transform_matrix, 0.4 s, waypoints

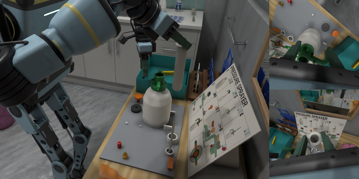R 611 -135 447, 67 41 -62, 53 -85 1, 40. L 467 21 258, 6 -6 -100, -36 93 -8, 72. Base. Camera 640 -708 651, -23 80 -55, 96 29 1
right matrix: 0.523 0.533 0.665 0.611 0.335 -0.846 0.415 -0.135 0.784 0.006 -0.621 0.447; gripper: 0.040
left matrix: -0.932 -0.357 0.061 0.467 -0.360 0.931 -0.060 0.021 -0.036 -0.078 -0.996 0.258; gripper: 0.072
base: 0.000 0.000 0.000

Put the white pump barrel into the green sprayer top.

right matrix: 0.327 0.479 0.815 0.560 0.194 -0.878 0.438 -0.151 0.925 0.015 -0.380 0.365; gripper: 0.027
left matrix: -0.995 0.095 0.023 0.437 0.095 0.995 -0.015 0.049 -0.025 -0.013 -1.000 0.165
